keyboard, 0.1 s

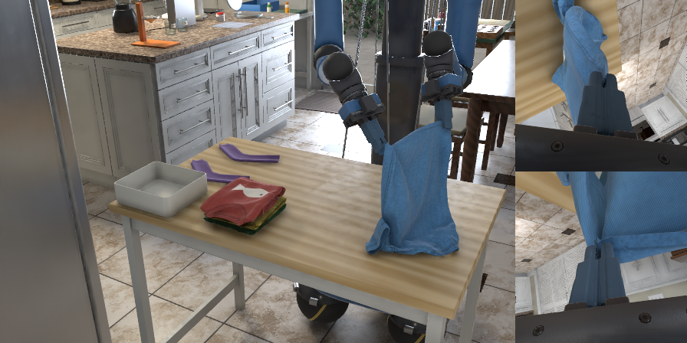R 275 474 1180, 39 72 -58, 88 -10 46, 3. L 467 472 1303, 0 81 -59, 52 -50 -69, 3. Base. Camera 1505, -1 41 91, 100 3 0

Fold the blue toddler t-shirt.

R> a6 f11 w10 i1 q1 x3 L> a7 f10 w10 x3
